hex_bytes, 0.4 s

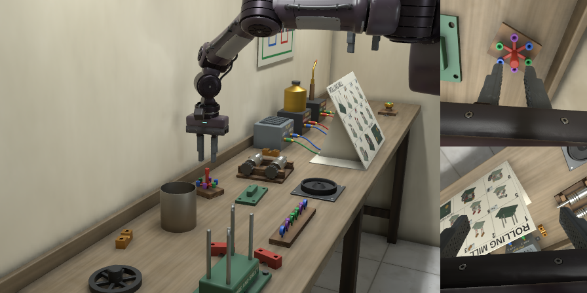R 444 155 1612, 0 100 0, -79 0 -62, 110. L -32 444 1390, 0 100 0, -95 0 32, 26. Base. Camera 554, 0 28 96, 100 -1 0

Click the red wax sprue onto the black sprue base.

80080080080080080000080480192C800800800C37800800800
